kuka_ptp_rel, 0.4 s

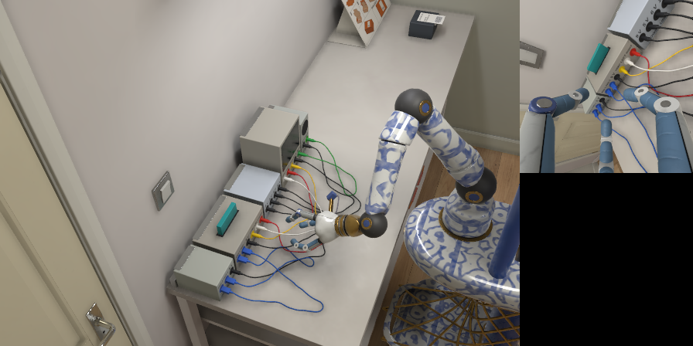R joints -5 34 58 125 68 -71 132, 500 298 1010, 88 1 -47, -47 0 -88, 57, tips 0 -37 147, 31 18 146, -32 18 147. Torso joints 512. Base. Camera 68 1230 2287, 35 -61 -71, -90 -43 -8

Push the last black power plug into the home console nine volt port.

END
